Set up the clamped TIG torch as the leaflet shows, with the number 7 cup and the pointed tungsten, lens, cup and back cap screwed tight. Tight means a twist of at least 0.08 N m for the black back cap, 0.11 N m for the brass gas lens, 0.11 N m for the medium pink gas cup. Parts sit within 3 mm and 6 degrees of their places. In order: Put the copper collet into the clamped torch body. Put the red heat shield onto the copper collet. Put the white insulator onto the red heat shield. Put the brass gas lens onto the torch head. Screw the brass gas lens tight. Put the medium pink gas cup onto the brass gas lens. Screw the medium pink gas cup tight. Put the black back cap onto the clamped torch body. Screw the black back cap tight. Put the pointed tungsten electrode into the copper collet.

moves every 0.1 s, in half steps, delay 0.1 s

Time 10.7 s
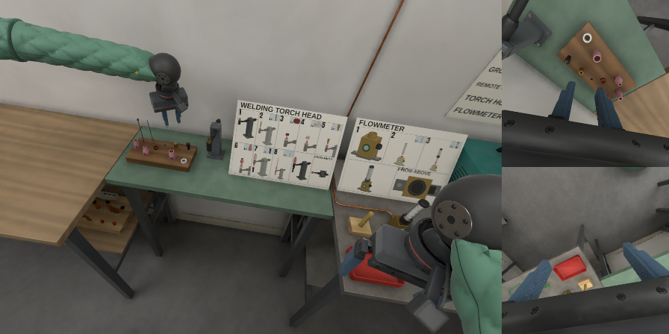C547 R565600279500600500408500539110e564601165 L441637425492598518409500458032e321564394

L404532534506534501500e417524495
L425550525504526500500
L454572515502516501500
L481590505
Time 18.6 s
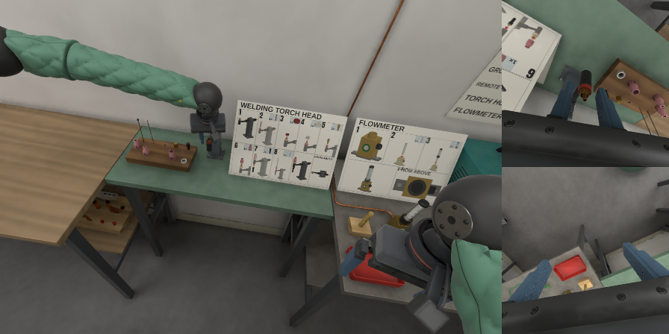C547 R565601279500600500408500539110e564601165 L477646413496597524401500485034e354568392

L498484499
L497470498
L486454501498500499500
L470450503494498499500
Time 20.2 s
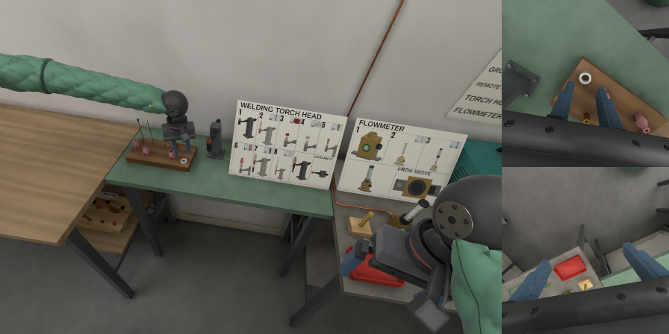C547 R565601279500600500408500539110e564601165 L450669417500600500403500474034e327584397

L498514499
hold
hold
hold
L497504498
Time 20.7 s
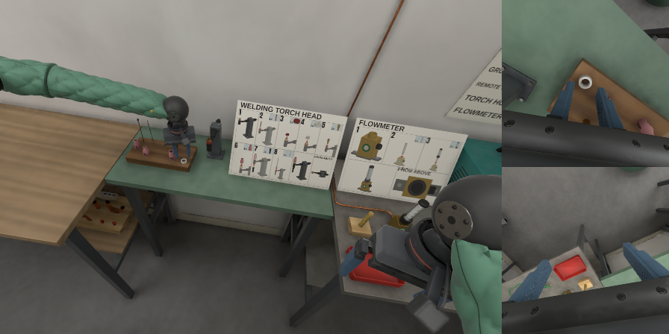C547 R565601279500600500408500539110e564601165 L450672418500600500403500474034e328587398

L497512498
L497524498
L498530499
L498526499
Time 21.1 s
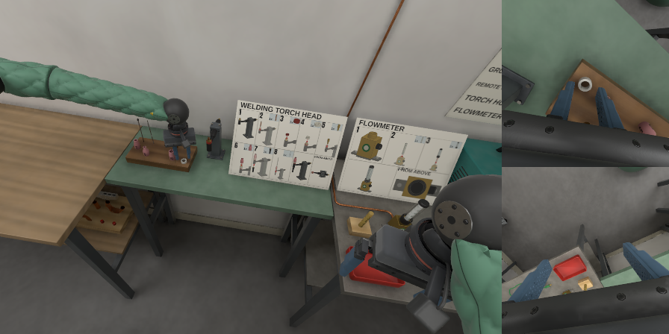C547 R565601279500600500408500539110e564601165 L450675417500600500403500474034e328589398

L498516499
L498508499
hold
hold
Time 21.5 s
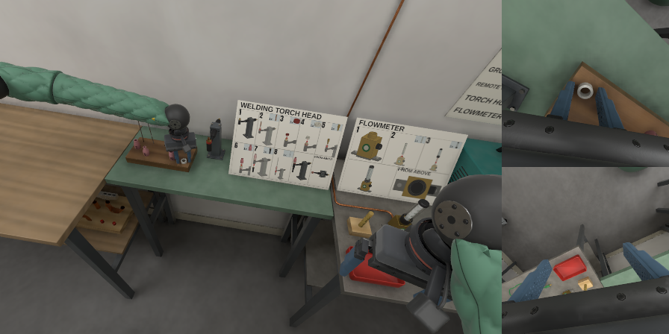C547 R565601279500600500408500539110e564601165 L450680417500600500403500474034e329591398

L497496498500500500494
hold
hold
hold
L497496501500500500494
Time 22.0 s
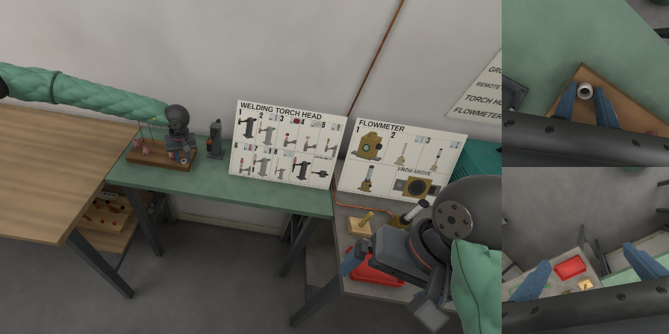C547 R565601279500600500408500539110e564601165 L450680417500600500403500474028e329591398

hold
L498496499500500500494
hold
hold
hold
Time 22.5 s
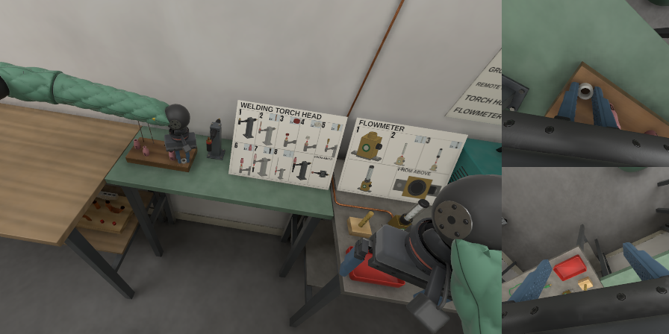C547 R565601279500600500408500539110e564601165 L450680418500600500403500474022e329591398

L497478498
L497454498
L498416499
L497390498e500450496
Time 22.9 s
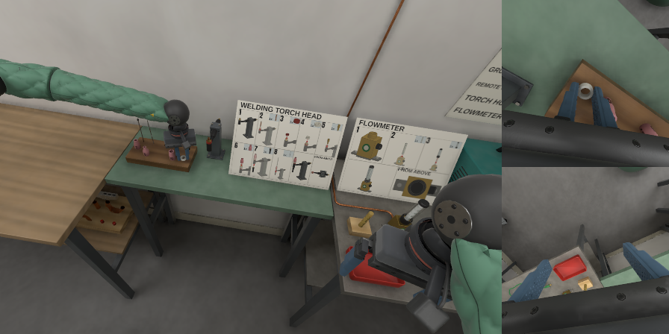C547 R565601279500600500408500539110e564601165 L450671417500600500403500474022e328587398

L498372499e501442494
L501374498e507446492
L521386496e535454493
L548406489e561464492
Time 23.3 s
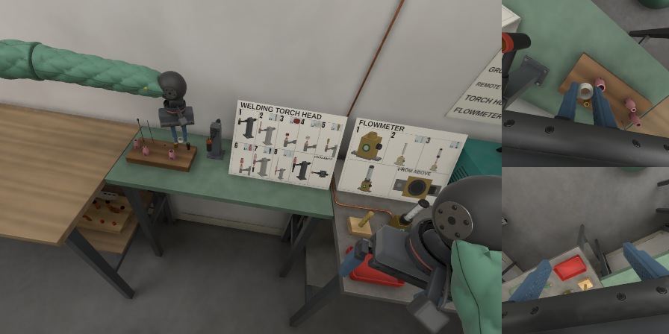C547 R565601279500600500408500539110e564601165 L451648417500600500403500474022e326576397

L585432483500500500500e594478490
L604456478e617490487
L598478479
L573494483
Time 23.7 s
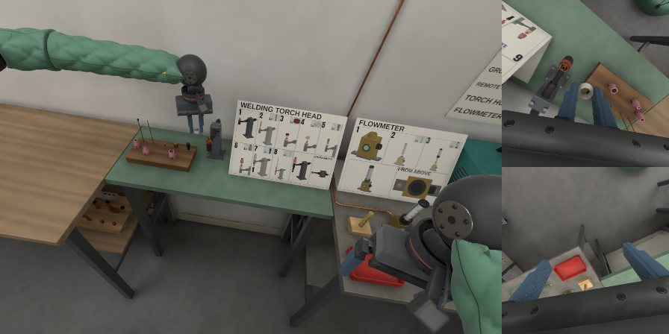C547 R565601279500600500408500539110e564601165 L470636414500600500403499474022e342570395

L536508491
L512510495
L497506501
hold
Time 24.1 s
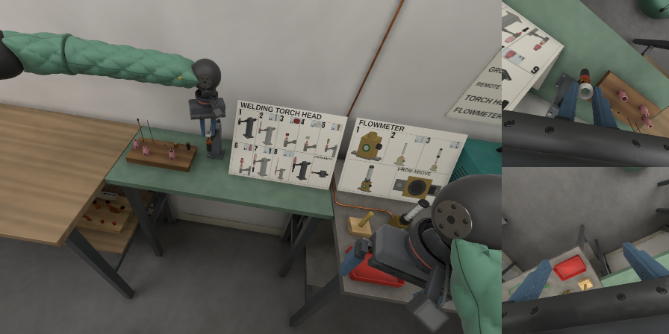C547 R565600279500600500408500539110e564600166 L477638413500600500403500474022e351571393

hold
hold
hold
hold
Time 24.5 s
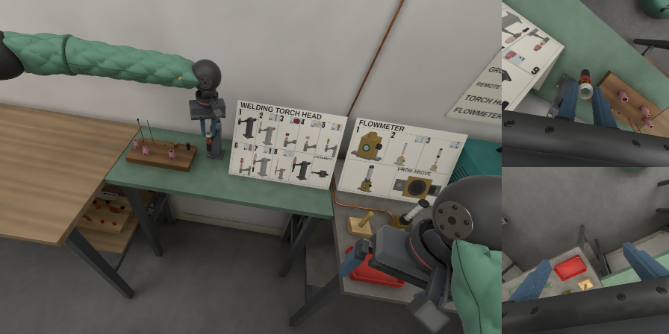C547 R565601279500600500408500539110e564601165 L478638412500600500403500474022e352571393

L496500500
L496504500
L497512498
L498520499
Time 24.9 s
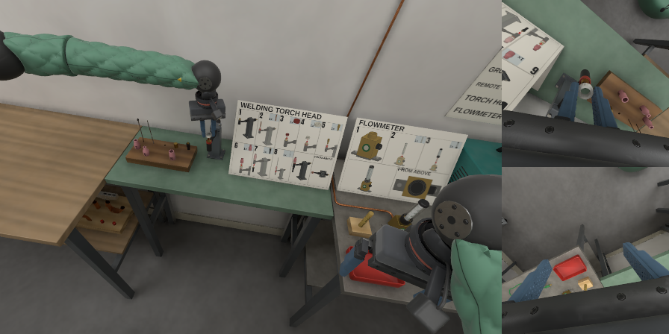C547 R565601279500600500408500539110e564601165 L477639413500600500403500474022e352571393

L498522499
L498520499
L497512498
L497504498500500500515
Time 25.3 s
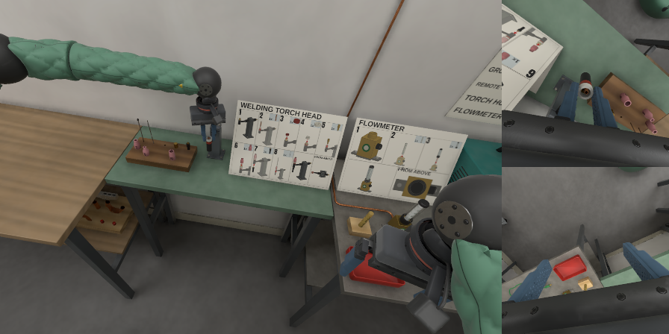C547 R565601279500600500408500539110e564601165 L478644413500600500403500474022e352574394

hold
L497498498
hold
hold
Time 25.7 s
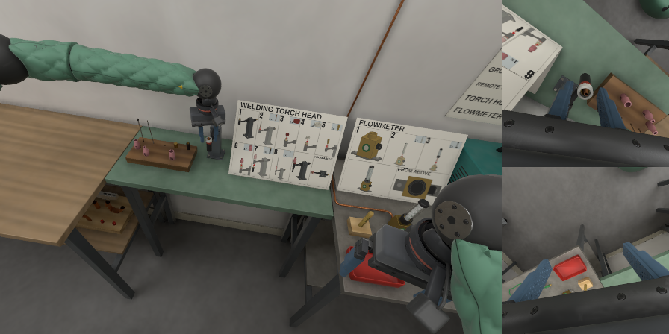C547 R565601279500600500408500539110e564601165 L477645413500600500403500474037e352575394

hold
L497482498
L496468500501496498494
L486458508501484498500
L472458516500466500500
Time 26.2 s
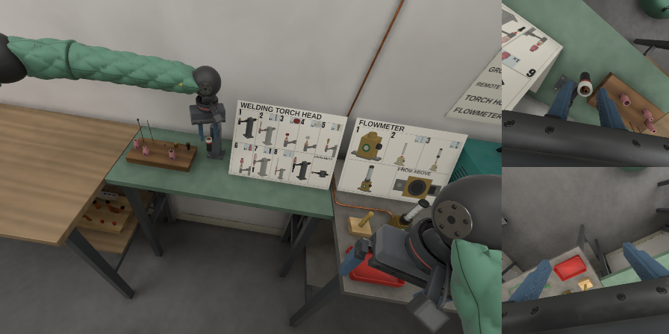C547 R565601279500600500408500539110e564601165 L477642413500600500404500473037e351573394

L453472528500440500497e481484500
L437492540500416500500e468486502
L426504547498402499500e458494505
L424510550498396499500e458500505
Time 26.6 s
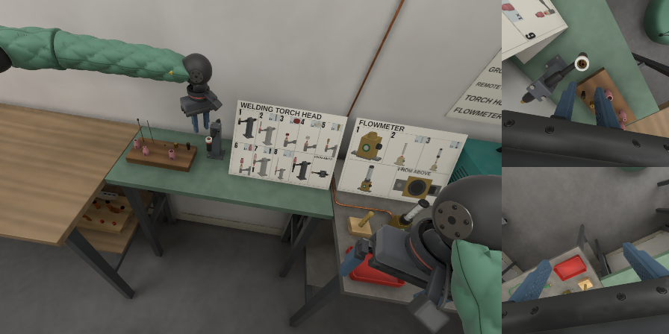C547 R565601279500600500408500539110e564601165 L469636418500600500423500437028e344568394

L423510552500394500500e459500503
L425510549500396500500e461500503
L424510546500396500500e460500502
L424514546500398500500e464504502
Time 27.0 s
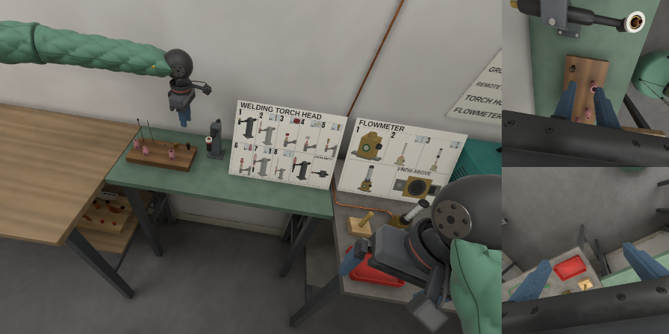C547 R565600279500600500408500539110e564601165 L451640431501600500498500400028e328566394

L434526540500410500500e477510503
L451540532500432500500
L470564519500458500500
L486580508500484500500
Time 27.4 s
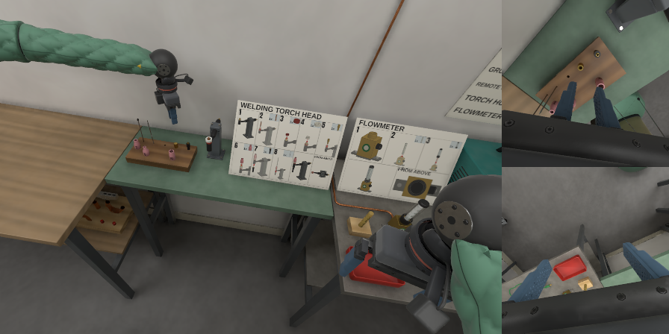C547 R565600279500600500408500539110e564601165 L440645438500600500551500414028e322567395

L495590501
L498584499
L497564498
L497536498e521520503
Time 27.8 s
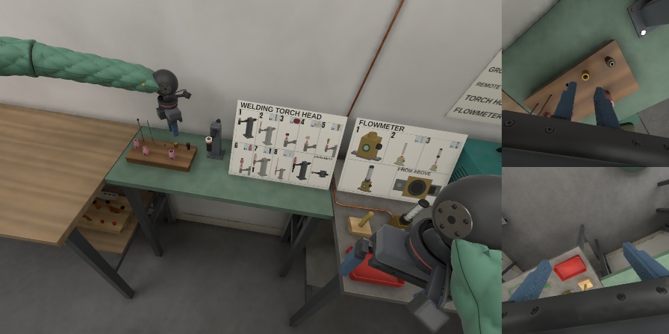C547 R565601279500600500408500539110e564601165 L438666439500600499557500418028e323577397

L497514498e518510501
hold
L498498496500498500500
L498498499
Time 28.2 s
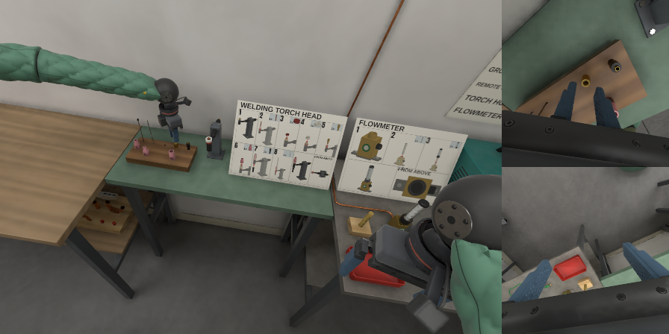C547 R565601279500600500408500539110e564601165 L438669439500600500557500418028e323578397

hold
hold
L497496498
L497498498
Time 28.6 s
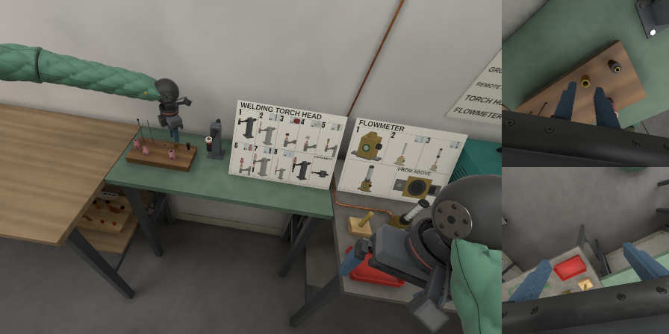C547 R565601279500600500408500539110e564601165 L438669439500600500558500419028e323578397

L497504498
L497512498
L498522499
L498528499
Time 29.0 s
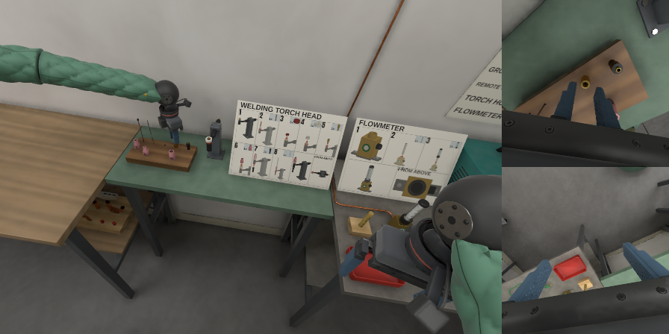C547 R565601279500600500408500539110e564601165 L438671439500600500558500419028e323578397

L497532498
L497526498
L497518498
L498506499
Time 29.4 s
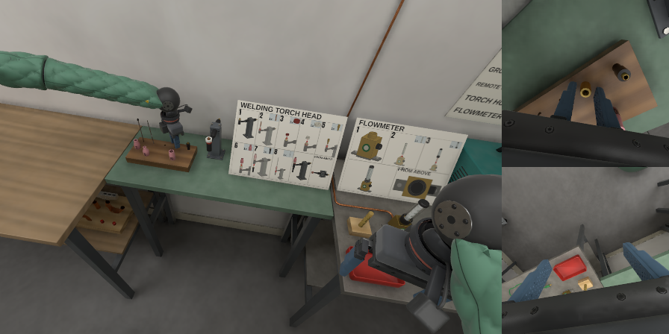C547 R565601279500600500408500539110e564601165 L438678439500600500558500419028e324582397

L498500499
L498498499500500500494
hold
hold
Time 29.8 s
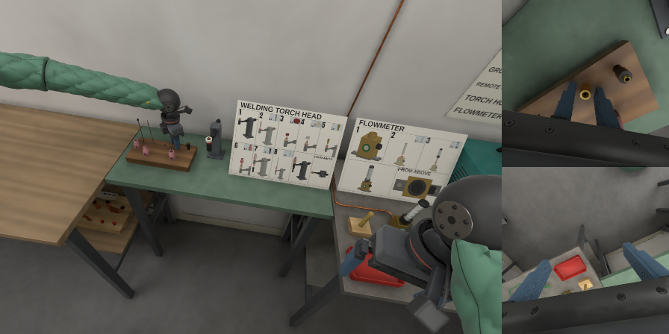C547 R565601279500600500408500539110e564601165 L438679439500600500558500419022e325583397

L497496498501500498494
hold
L497496498500500500494
hold
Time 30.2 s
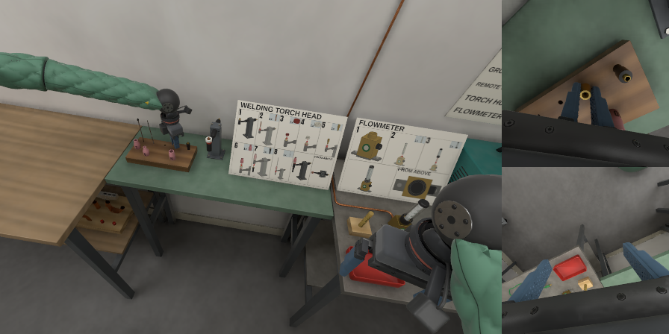C547 R565601279500600500408500539110e564601165 L438679439501600500558500419016e324583397

hold
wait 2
L498488499
L498476499
L498454499
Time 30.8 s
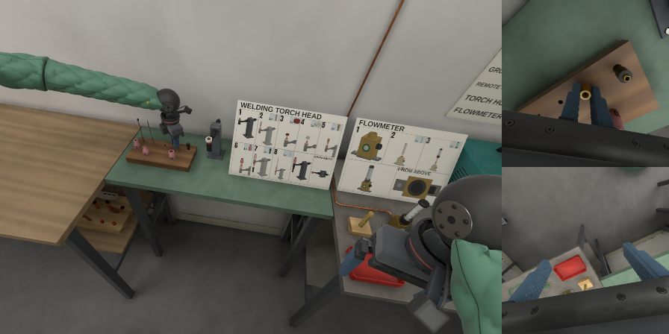C547 R565601279500600500408500539110e564601165 L438678439500600500558500419016e324582397

L497434498
L497410498
L497392498e509454493
L497378501e508446491
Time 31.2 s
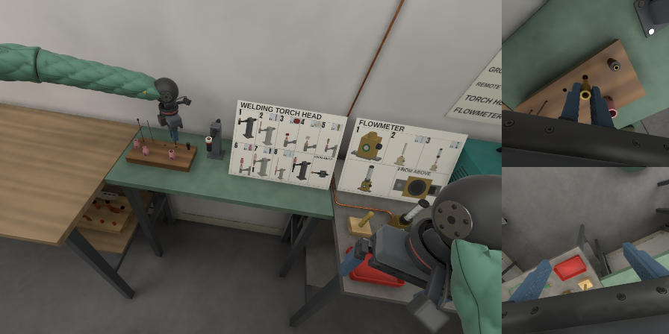C547 R565601279500600500408500539110e564601165 L438666439500600500558500419016e322577396

L498376499
L499382497500494500500
L505392491500484500500
L520420482500460500500
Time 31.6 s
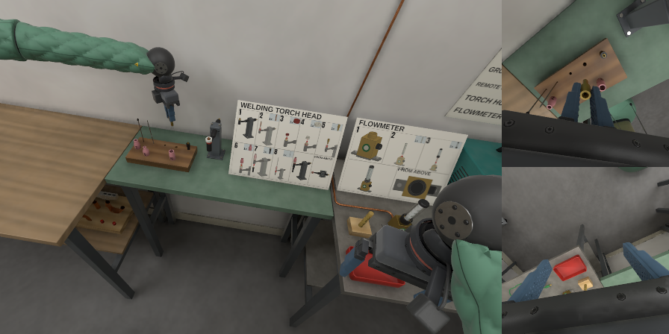C547 R565601279500600500408500539110e564601165 L439638439501600500561500420016e320562393

L538444471500432500500e554462490
L550472462499412502500e566468490
L559482458500402500500e573472490
L559490458500400500500e572478489
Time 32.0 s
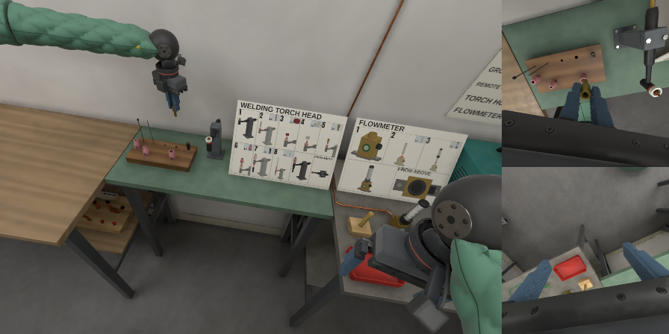C547 R565601279500600500408500539110e564601165 L446628433500600500589500454016e327555391

L558488457500396500500e574474485
L556488456500396500500
L559488456501392498500
L561490455501390498500
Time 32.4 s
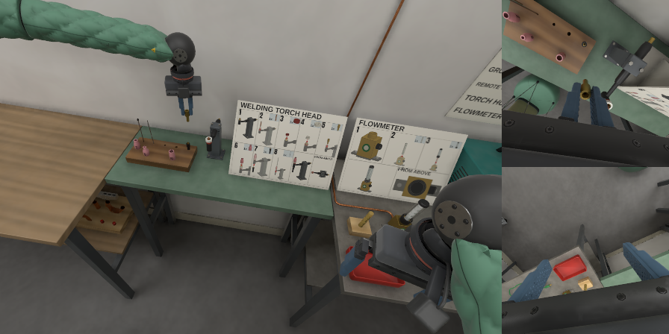C547 R565601279500600500408500539110e564601165 L461626424500600500593500536016e342546387

L560488457500394500500
L554492460498404499500e581476473
L546498465498414499500e574480474
L530502476501440498500e556496484
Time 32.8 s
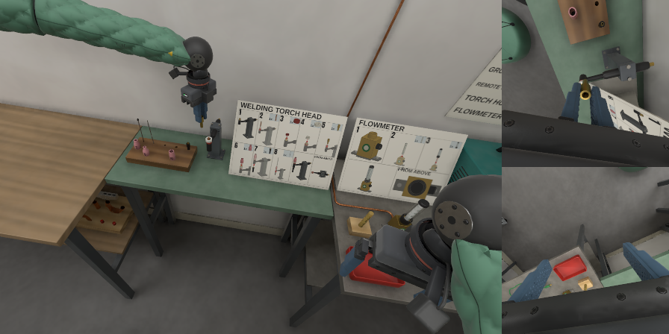C547 R565601279500600500408500539110e564601165 L473625416500600500551500586016e352540383

L515506486500468500500
L502504497500488500500
hold
L497496498
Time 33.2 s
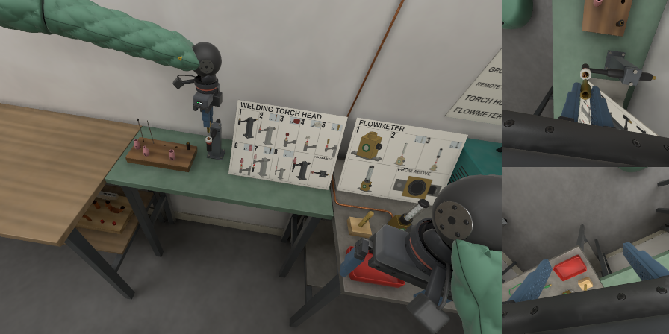C547 R565601279500600500408500539110e564600166 L478627413500600500524500597016e358538380

hold
L498496496
hold
L497504498
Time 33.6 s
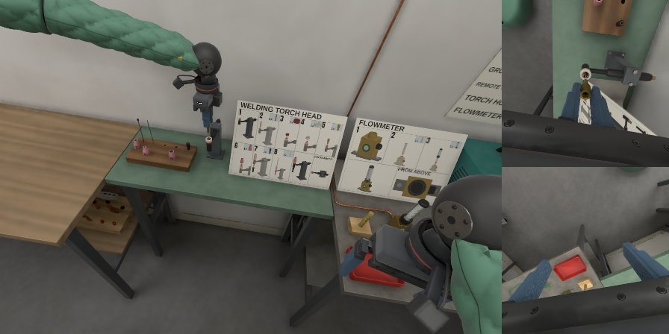C547 R565601279500600500408500539110e564601165 L478627413500600500524500597016e358538380

L497518498
L496528495
L498522496
L497514498
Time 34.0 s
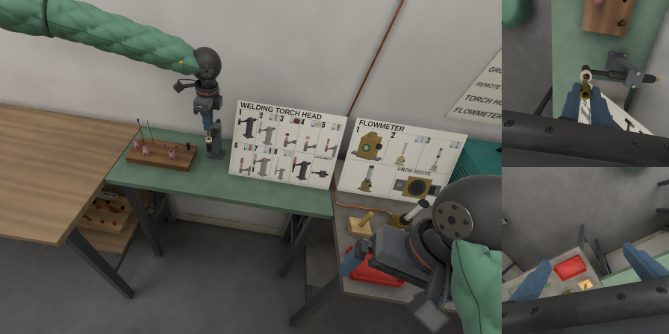C547 R565601279500600500408500539110e564601166 L477631412500600500524500597016e359540381

L497506498
L497504498
L498504499
L497504501
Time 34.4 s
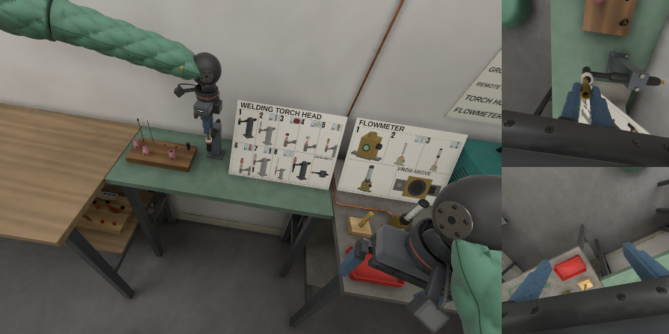C547 R565601279500600500408500539110e564601165 L478633412500600500524500597016e359540381

hold
hold
L497496498
hold
hold
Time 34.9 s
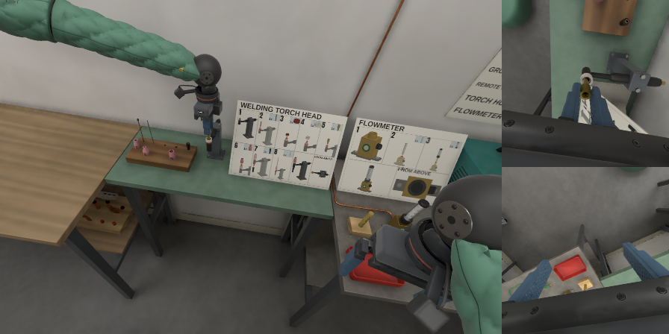C547 R565601279500600500408500539110e564601166 L478634412500600500524500597016e359541382

L497498501
L497500501
L497504501
L496504500
L496506500
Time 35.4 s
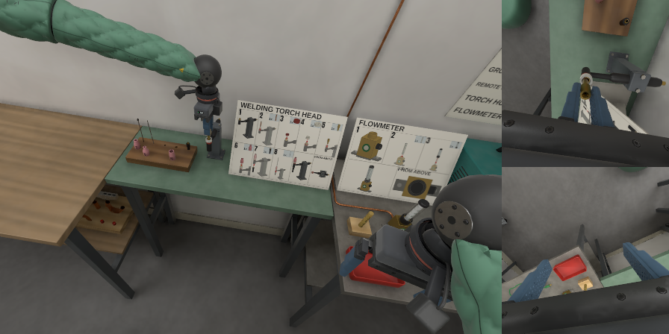C547 R565601279500600500408500539110e564601166 L478635412500600500524500597016e359541382

L496510500
L497518498
L497520498
L497512498
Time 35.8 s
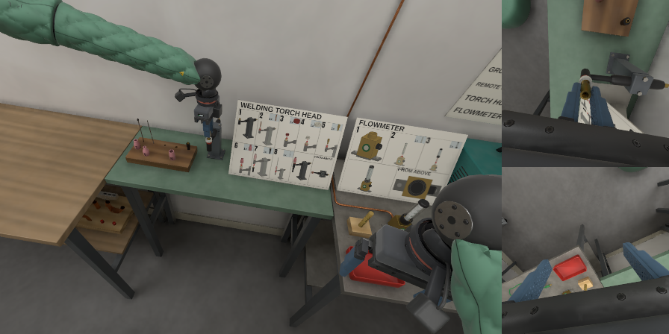C547 R565601279500600500408500539110e564601165 L478639413500600500524500597016e360543382

L497504498
L497500498
hold
hold
